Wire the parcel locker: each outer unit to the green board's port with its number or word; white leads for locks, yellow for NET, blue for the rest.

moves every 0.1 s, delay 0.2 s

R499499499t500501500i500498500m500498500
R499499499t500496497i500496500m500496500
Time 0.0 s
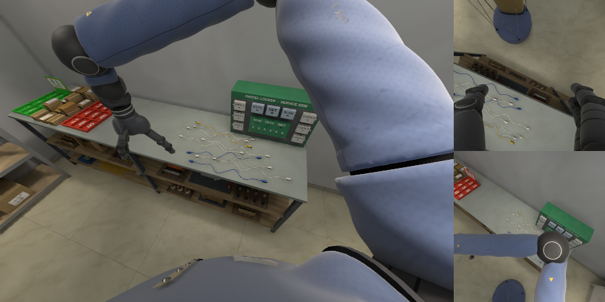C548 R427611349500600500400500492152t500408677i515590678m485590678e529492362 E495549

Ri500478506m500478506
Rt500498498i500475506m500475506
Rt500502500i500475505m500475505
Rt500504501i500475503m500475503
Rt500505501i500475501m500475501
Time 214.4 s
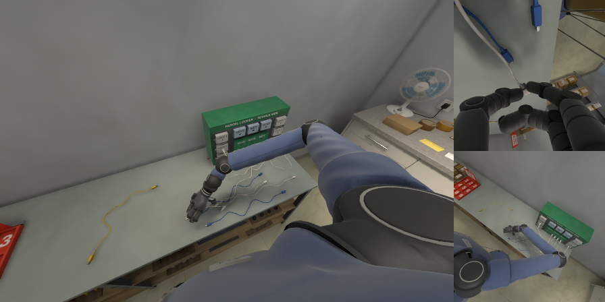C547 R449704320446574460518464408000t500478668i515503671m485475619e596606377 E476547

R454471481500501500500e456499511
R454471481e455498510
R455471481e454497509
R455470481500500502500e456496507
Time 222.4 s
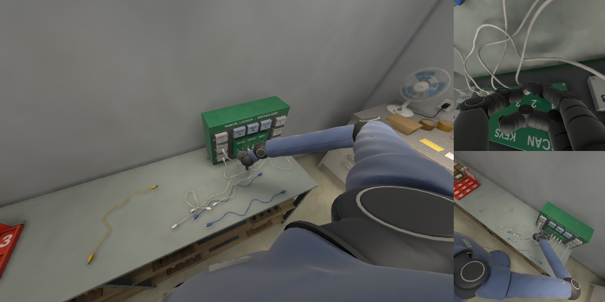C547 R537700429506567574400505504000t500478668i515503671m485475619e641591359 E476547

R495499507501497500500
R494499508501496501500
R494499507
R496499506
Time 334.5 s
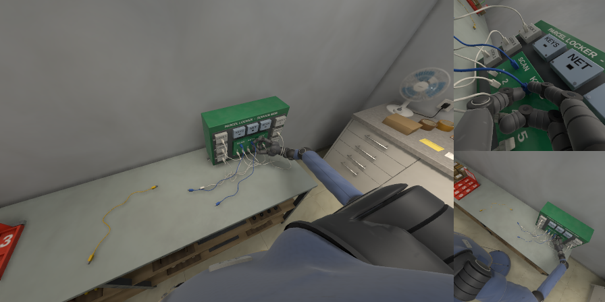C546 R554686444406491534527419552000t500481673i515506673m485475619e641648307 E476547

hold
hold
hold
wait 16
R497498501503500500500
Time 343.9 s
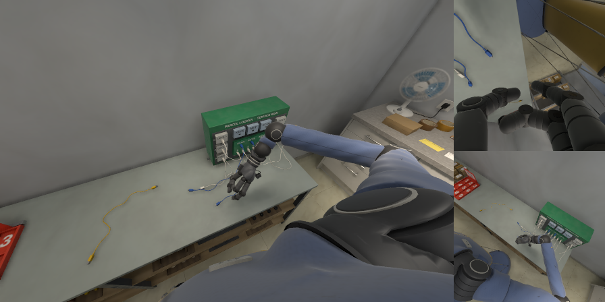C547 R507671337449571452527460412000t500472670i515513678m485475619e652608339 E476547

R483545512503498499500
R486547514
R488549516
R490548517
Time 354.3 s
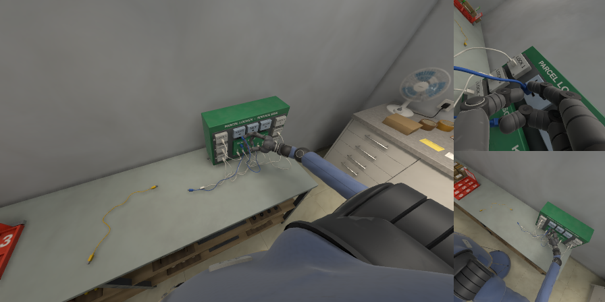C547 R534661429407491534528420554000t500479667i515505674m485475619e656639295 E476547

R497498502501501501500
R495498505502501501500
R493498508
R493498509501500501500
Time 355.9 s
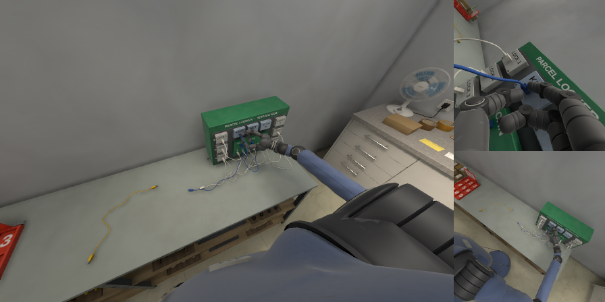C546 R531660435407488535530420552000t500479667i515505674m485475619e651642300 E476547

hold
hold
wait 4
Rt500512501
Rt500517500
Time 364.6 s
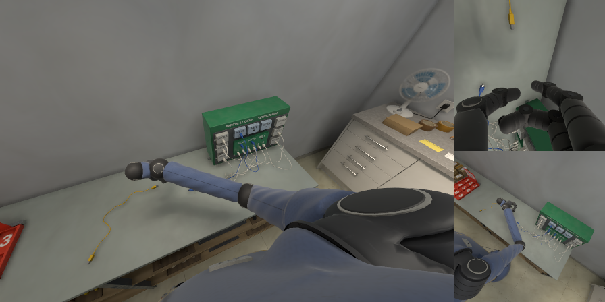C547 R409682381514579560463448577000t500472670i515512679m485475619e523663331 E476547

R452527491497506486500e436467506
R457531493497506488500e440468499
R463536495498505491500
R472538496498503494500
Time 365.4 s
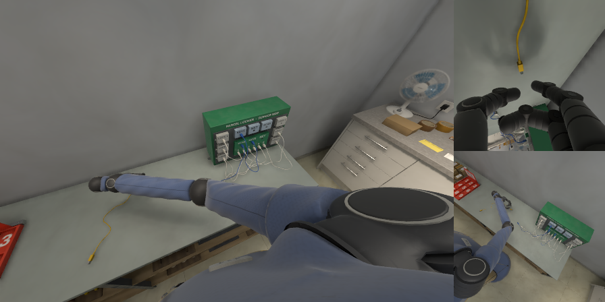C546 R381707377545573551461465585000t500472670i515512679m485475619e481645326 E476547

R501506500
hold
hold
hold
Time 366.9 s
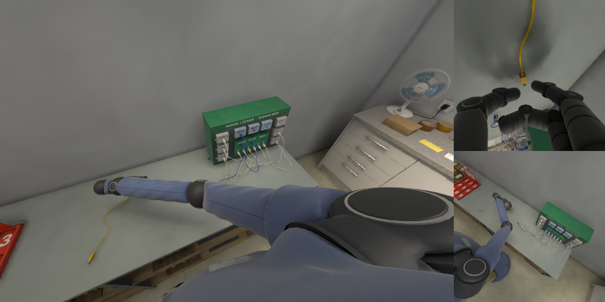C546 R381715378544574550463464586000t500472670i515512679m485475619e479644324 E476547

R501511500
R501508498
R501504498
R500501499
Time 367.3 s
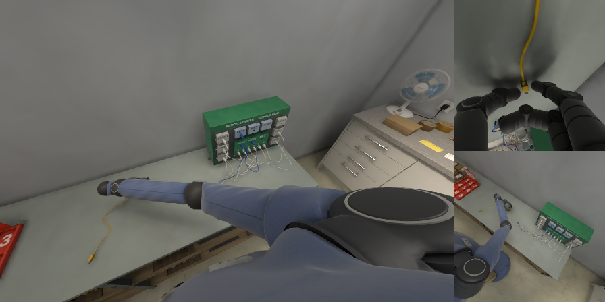C546 R382721379546574549464465586000t500472670i515512679m485475619e477644322 E476547

Ri500500499
hold
hold
Rt500507500i500487493
Ri500482491
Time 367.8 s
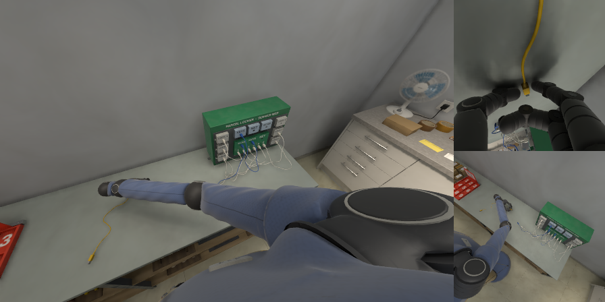C546 R381722379545574550464464586000t500472670i515513678m485475619e476644322 E476547

Ri500484492
Rt500505498
Rt500508496
R501499499
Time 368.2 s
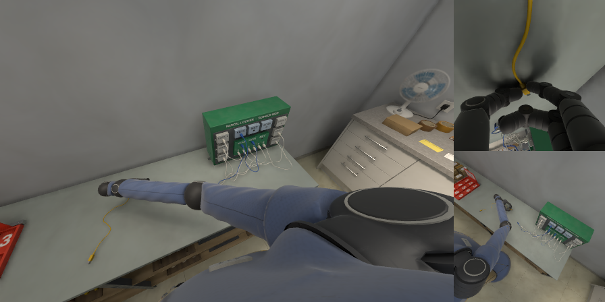C546 R381722378545574550464464586000t500476670i515503673m485475619e476644322 E476547

Rt500507496
Rt500507495
Rt500508495
Rt500509495
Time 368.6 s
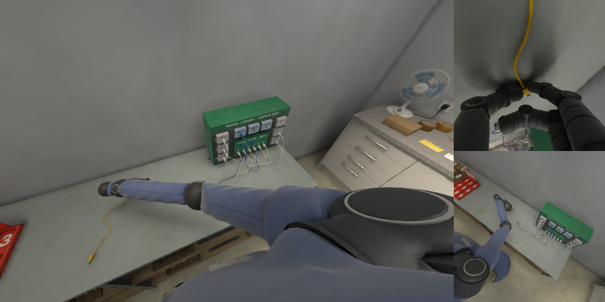C546 R381722378545574550464464586000t500478669i515504673m485475619e477644322 E476547

hold
hold
R502495495
R505491490
R507487486501499503500
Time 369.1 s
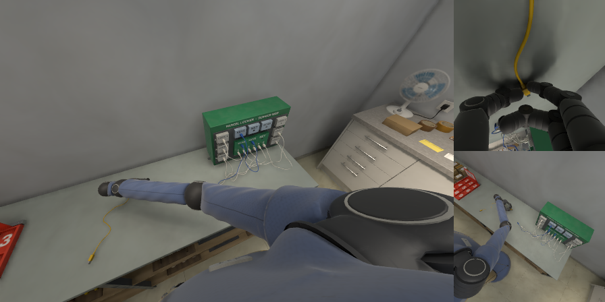C546 R382722378545574549464465586000t500478668i515504673m485475619e477644322 E476547

R510484483501499505500
R512483481500498508500
R512483482499496512500
R513484484500496515500
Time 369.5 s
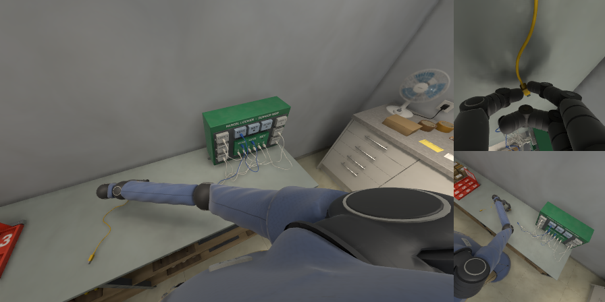C546 R385716371538577551465461585000t500478668i515504673m485475619e489651324 E476547

R513485485500496517500
R513485486500496518500
R514484486499496518500
R516483484499496518500
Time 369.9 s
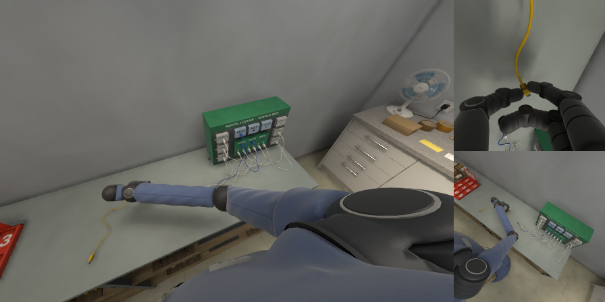C546 R389711365518583552469455583000t500478668i515504673m485475619e504659326 E476547

R517482483499497519500
R519481484499498519500
R521480484498498519500
R522479483498499519500
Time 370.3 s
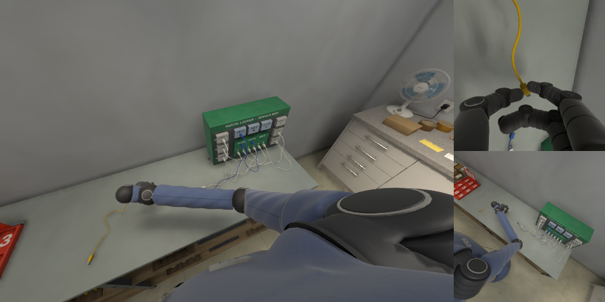C546 R395704359492586551477449583000t500478668i515504673m485475619e525667327 E476547

R524479483498500519500
R525479484498501519500
R527479484497501519500
R530479485497502519500
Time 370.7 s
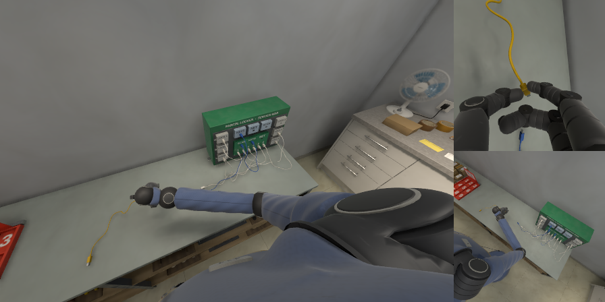C546 R404695352468582548491447584000t500478668i515504673m485475619e547672324 E476547

R533480486497503519500e560503485
R536481489496504518500e562498487
R538483489496505518500e564495487
R540484491496506518500e564490489
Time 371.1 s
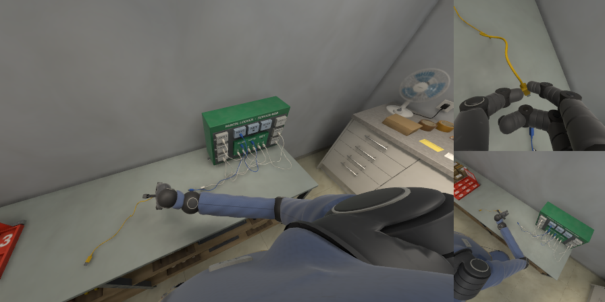C546 R418685345447572545510453588000t500478668i515504673m485475619e577674318 E476547

R542486492496507517500
R545487494497508516500
R547488494498508515500
R549489496500506514500
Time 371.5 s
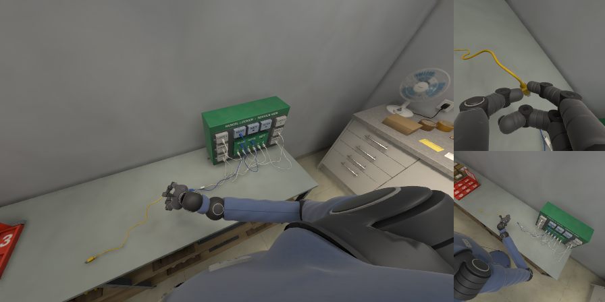C546 R433679343436562546527462589000t500478668i515504673m485475619e597671314 E476547

R550490498502504512500
R552492500504502509500e568462490
R552492501505500506500e567454496
R552493502506498505500e566448498
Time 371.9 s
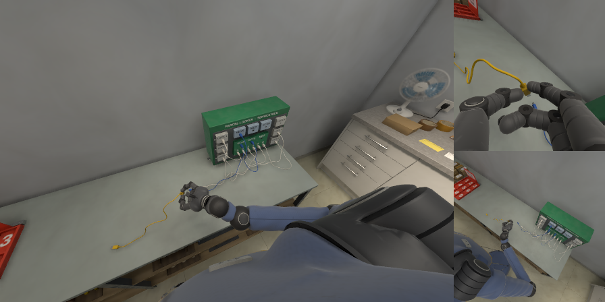C546 R456674342429548551540468586000t500478668i515504673m485475619e629659305 E476547

R552493502506498504500e563444499
R552494502505498504500e558440500
R551494503505499504500e553437501
R551495505505500504500
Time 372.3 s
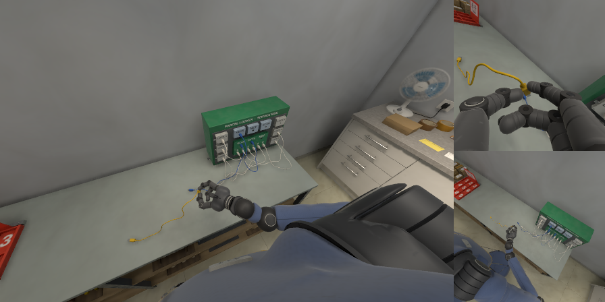C546 R478671343424540552539465585000t500478668i515504673m485475619e654637304 E476547

R551494507505500503500
R551494510505499503500
R551494512506498502500
R550495513507497501500
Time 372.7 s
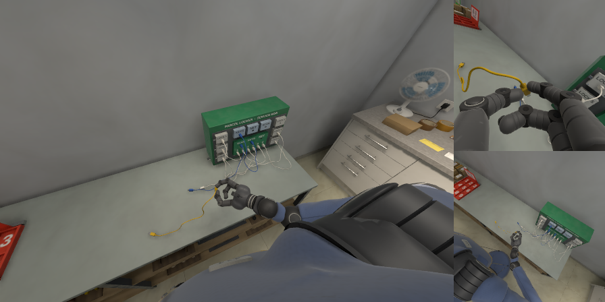C546 R497669346422534553540462583000t500478668i515504673m485475619e668618304 E476547

R549495515507496500500
R548495518507495499500
R547495520508494499500
R546495522509494499500
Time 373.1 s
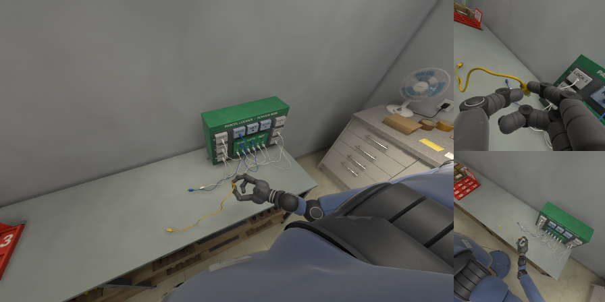C546 R521667353419528551535454581000t500478668i515504673m485475619e680582310 E476547

R545495524509494500500
R544495526509494500500
R543496528509494501500
R542496530509495502500
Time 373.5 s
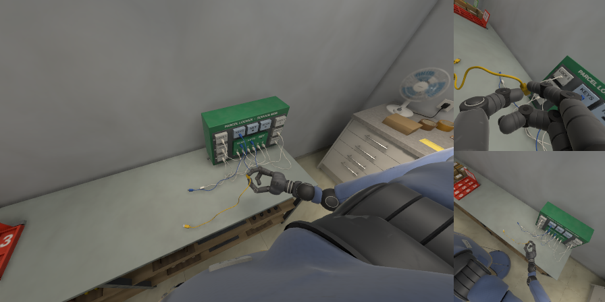C546 R541665364414523546527444578000t500478668i515504673m485475619e682560315 E476547

R541497532510495503500
R539497534511495503500
R538498535512495503500
R536499536512496504500
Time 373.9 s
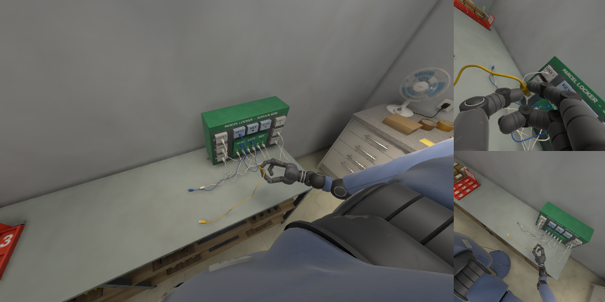C546 R556664376410515542523435573000t500478668i515504673m485475619e681554316 E476547

R535500537513496505500
R533501539514496505500
R531503540514497504500
R527507542514498504500
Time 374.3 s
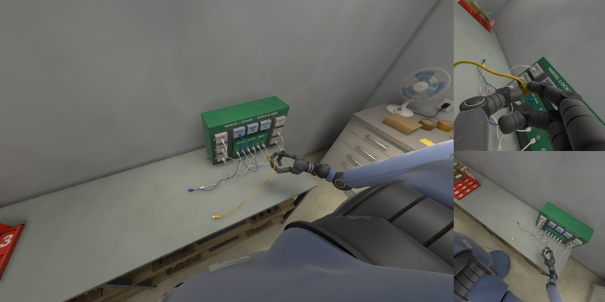C546 R574664394406500535522423560000t500478668i515504673m485475619e681563315 E476547

R523509544514499504500
R517514544511499504500
R510517544508500503500e479564502
R501521543505501502500e474560508
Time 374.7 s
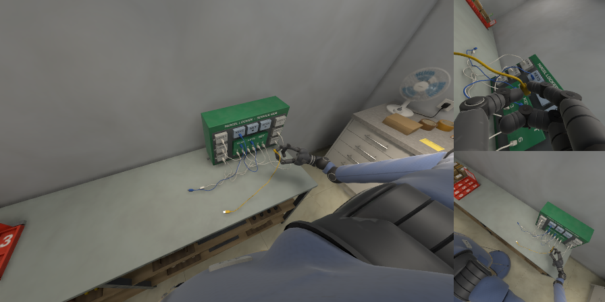C546 R583667410405490531524415547000t500478668i515504673m485475619e679580313 E476547

R493524543
R486525542
R483524540
R483520536
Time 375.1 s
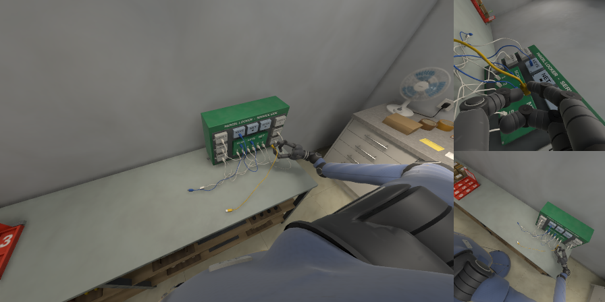C547 R583679430406486529526413542000t500478668i515504673m485475619e666608318 E476547

R484515531
R488508523
R492503514
R496500506
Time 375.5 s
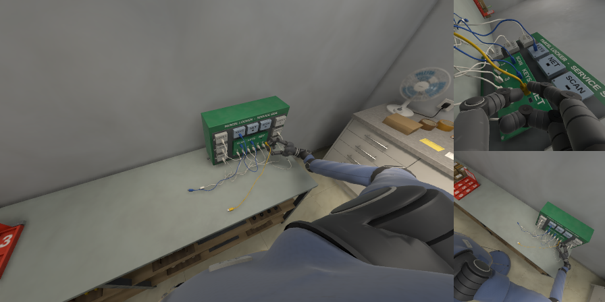C547 R578686443406485530527413542000t500478668i515504673m485475619e657619323 E476547

hold
hold
hold
hold
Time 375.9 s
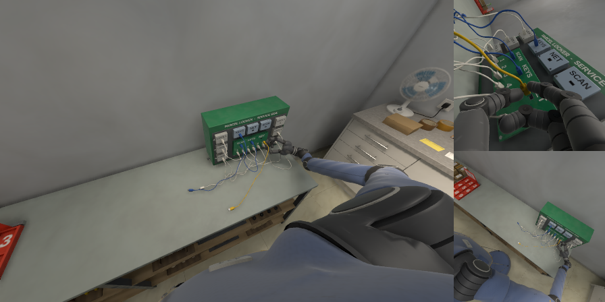C547 R577686446406486531527413542000t500478668i515504673m485475619e654620325 E476547

hold
R498497498
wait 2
R499498498
hold
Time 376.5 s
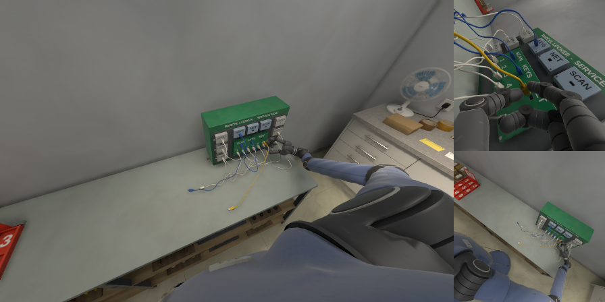C547 R576686446406486531526413542000t500478668i515504673m485475619e654620325 E476547

R499498499
R498498502500500501500
R497498506500500502500
R495498509500500502500
R495497510500500502500
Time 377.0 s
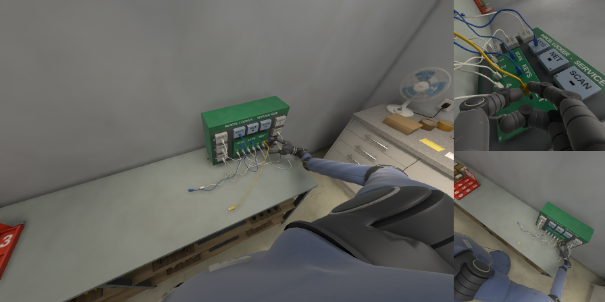C547 R576686447406485531527413542000t500478668i515504673m485475619e653621325 E476547

R494497508
R495497506
R497497504
R498498502
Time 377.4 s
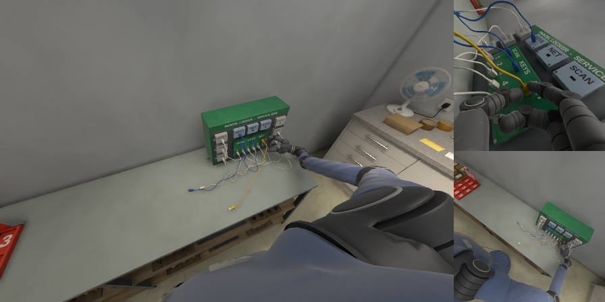C547 R574686451406483531529414542000t500478668i515504673m485475619e649625327 E476547

hold
hold
R498498500
hold
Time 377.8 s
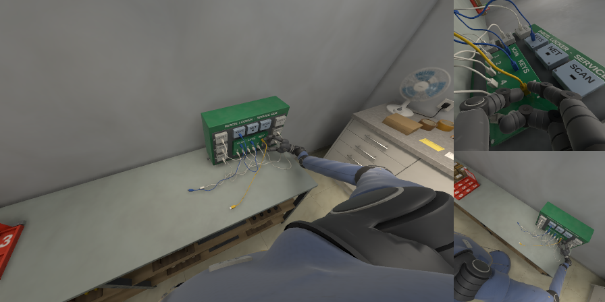C547 R574686452406483530529414542000t500478668i515504673m485475619e648625328 E476547

Rt500501502
Rt500518499
hold
hold
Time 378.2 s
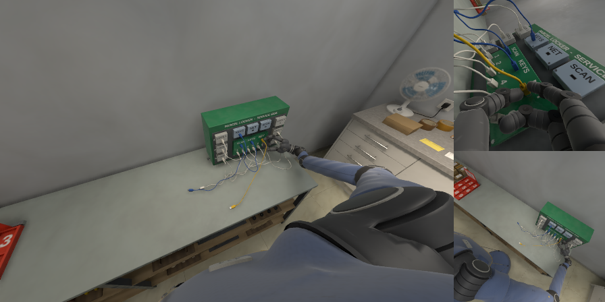C547 R574686452406483530529414542000t500478670i515504673m485475619e648625328 E476547

Ri500485493
Ri500483492
hold
hold
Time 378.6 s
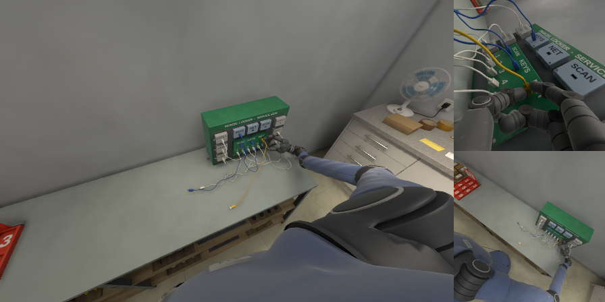C547 R574687452406483530529414542000t500483672i515509675m485475619e648625328 E476547

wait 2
R497497501502500502500
R497499502503499503500
R496499503
R496498504
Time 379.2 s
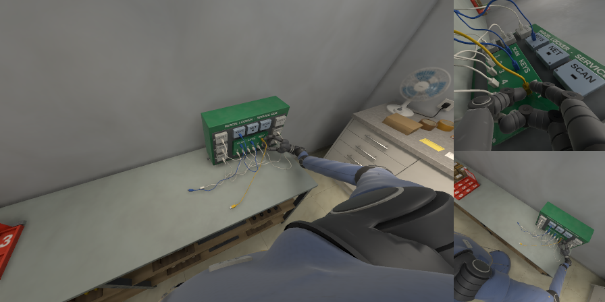C547 R574687452406483530529414542000t500483672i515509675m485475619e647626328 E476547

R495497505
R494496506501501501500
R494496507
R494497506
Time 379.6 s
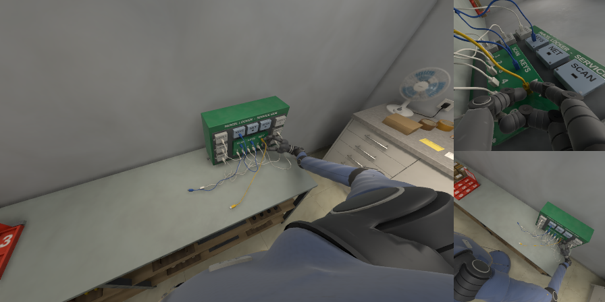C546 R573688453406480529530414541000t500483672i515509675m485475619e643630330 E476547

R495496505
hold
hold
hold
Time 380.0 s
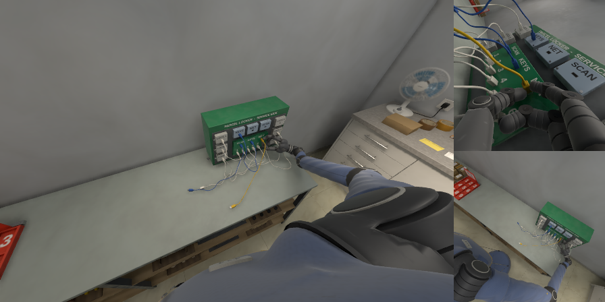C546 R573688455406480529531414540000t500483672i515509675m485475619e642630331 E476547

hold
hold
R497497502
R498498499
R498498499
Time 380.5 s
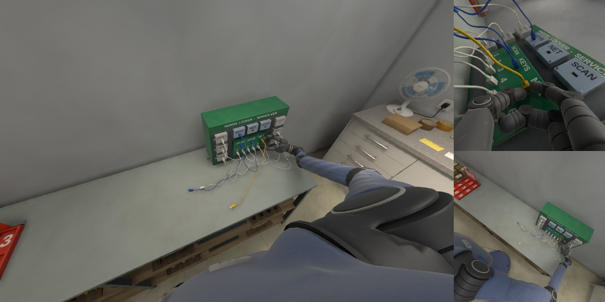C546 R573688455406480529531414540000t500483672i515509675m485475619e642630330 E476547

hold
hold
Rt500481502i500507503
Rt500487499i500511505
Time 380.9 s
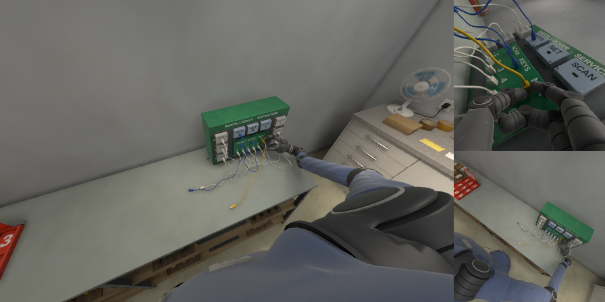C547 R573688454406480529531414540000t500484672i515509675m485475619e643630329 E476547

R498498500500500500500t500487498i500514506
Rt500490497i500507503
Rt500498499i500497499
Rt500501500i500493498
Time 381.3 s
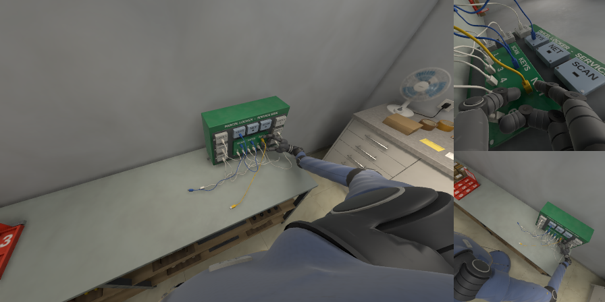C547 R573688454406480529531414540005t500470670i515521681m485475619e643630329 E476547

Rt500504500i500493498
hold
hold
R499495497499501496500
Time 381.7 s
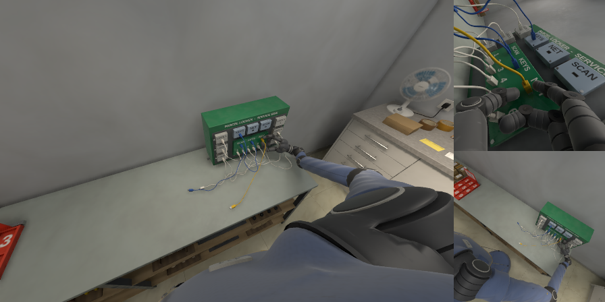C547 R573688454406480529531414540001t500471670i515514679m485475619e643630329 E476547

R500493495498501492500e519471507
R501491494498501490500
R500494493498501491500
hold
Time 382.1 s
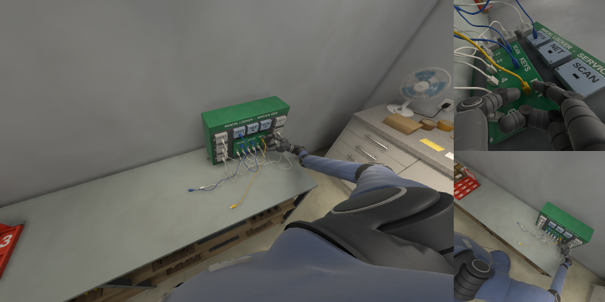C547 R573686453406489531524413542000t500471670i515513679m485475619e651619331 E476547

R500498497499500498500
hold
hold
Rt500508499i500491495
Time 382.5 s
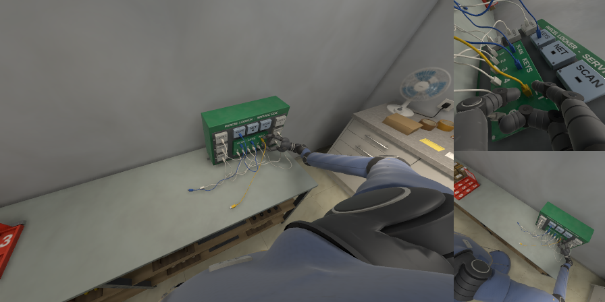C547 R573686452405494532520412543000t500472670i515513679m485475619e654613331 E476547

Ri500484492
Ri500485492
Rt500505498i500487492
Rt500508495i500483490
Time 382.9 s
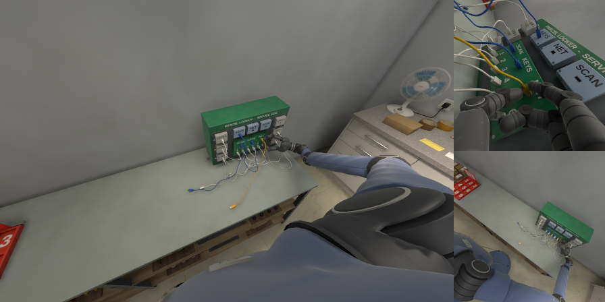C547 R573686452405494532520412543000t500477669i515505674m485475619e654613331 E476547

Ri500483489
Rt500509495i500483490
Rt500511494
Rt500513494
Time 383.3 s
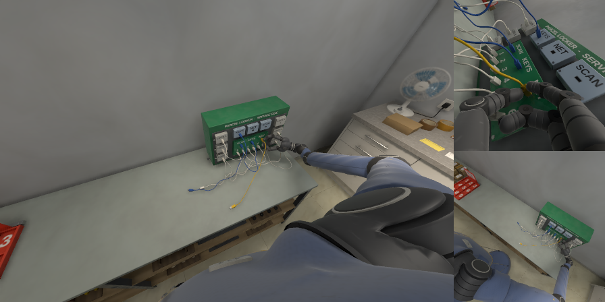C547 R573686452405494532520412543000t500477668i515503673m485475619e654613331 E476547

Rt500514494
hold
hold
Rt500517499
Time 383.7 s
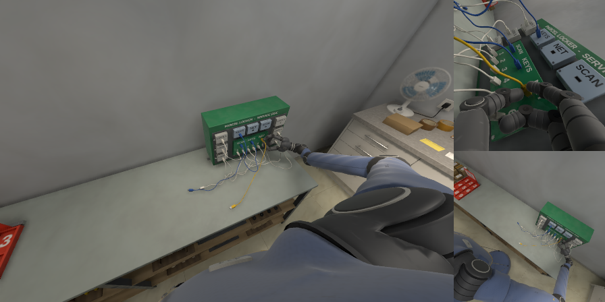C547 R573686452405494532520412543000t500479668i515504673m485475619e654613331 E476547

Rt500518499
hold
Ri500479488
Ri500477487
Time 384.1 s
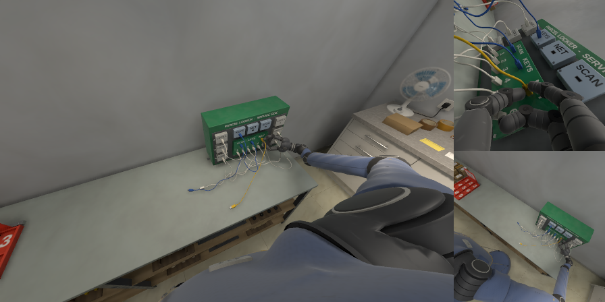C547 R574686451405494532520412544000t500482671i515507675m485475619e654613331 E476547

Ri500477486
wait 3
R498497501501499503500
R498499502500499505500
R496500503500499504500
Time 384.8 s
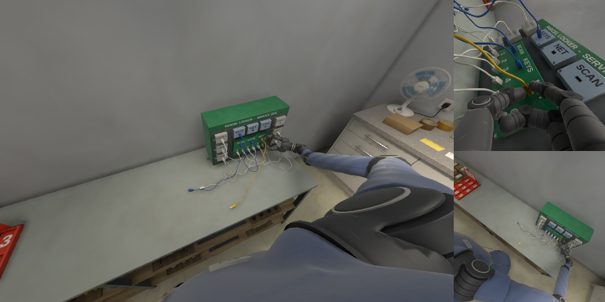C547 R574686451405494532520412544000t500483672i515507675m485475619e654613331 E476547

R496498505
R494497505500500501500
R493497506
R493497507
